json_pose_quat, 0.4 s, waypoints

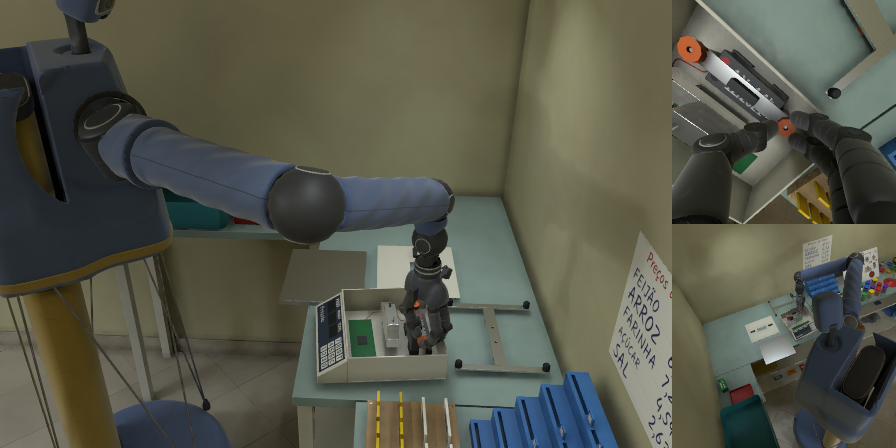R 625 -598 88, 0 0 -100, 23 -97 0, 12, tips 0 -18 176, 15 16 177, -15 16 176. Base. Camera -79 -1553 1048, 39 78 -49, 89 -45 -1
{"arm": {"position": [0.625, -0.598, 0.088], "rotation": [0.000, -0.993, -0.117, -0.002], "gripper": 0.012, "thumb": [0.000, -0.018, 0.176], "index": [0.015, 0.016, 0.177], "middle": [-0.015, 0.016, 0.176]}, "base": [0.000, 0.000, 0.000]}

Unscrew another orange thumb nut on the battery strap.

{"arm": {"position": [0.626, -0.599, 0.089], "rotation": [0.000, -0.999, 0.039, -0.004], "gripper": 0.020, "thumb": [0.000, -0.021, 0.176], "index": [0.015, 0.020, 0.177], "middle": [-0.015, 0.020, 0.176]}}
